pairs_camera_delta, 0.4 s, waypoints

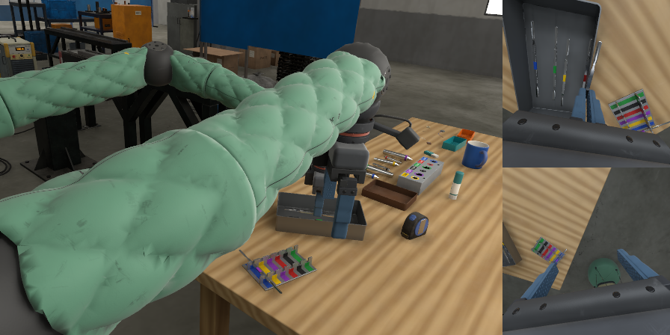R 130 65 623, -6 91 41, -5 40 -91, 110. L 177 114 1051, -7 91 41, -18 39 -90, 5. Camera 601, 6 -91 -41

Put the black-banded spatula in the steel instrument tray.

R: position x=+0 y=-1 z=-1 rotation rx=+0.1 ry=+0.0 rz=-0.1 | L: position x=+15 y=-5 z=+28 rotation rx=+0.6 ry=-3.3 rz=-1.7 grip=-5
